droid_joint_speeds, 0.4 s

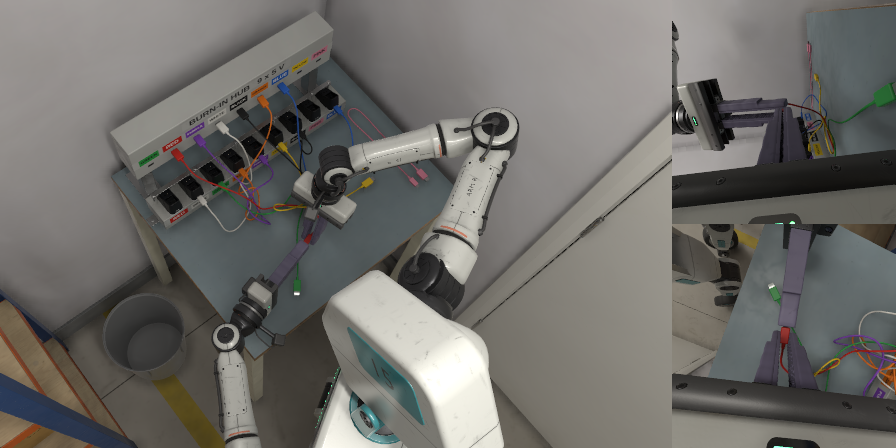R joints 44 101 -59 129 -84 66 -48, 299 -367 899, 5 20 -98, 97 -24 0, 12. L joints 30 -11 -63 59 118 -46 -9, 308 -334 893, -25 -97 0, 0 0 -100, 1. Torso joints 376. Base. Camera 185 185 2254, 5 -40 -91, -93 -35 10

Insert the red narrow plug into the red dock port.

[0.00, 0.00, 0.00, 0.00, 0.00, 0.00, 0.00, 1.00, 0.00, 0.00, 0.00, 0.00, 0.00, 0.00, 0.00, 0.89, 0.000, 0.000, 0.000, 0.000]
